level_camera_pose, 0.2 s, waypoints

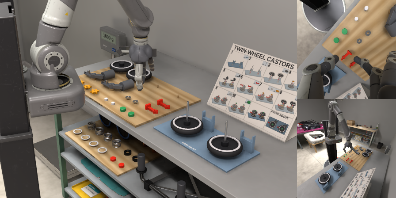R -29 757 1692, 0 100 1, 14 -1 99, 45, tips 0 -35 176, 30 122 159, 0 33 178, -30 124 157. Base. Camera 907, 0 44 90, 100 0 0
R493689673500600501514499599045t500500500i500500500m500500500r500500500 B500500500

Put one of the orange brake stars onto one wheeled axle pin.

R483691683500600502511498599045i500503497r500500501
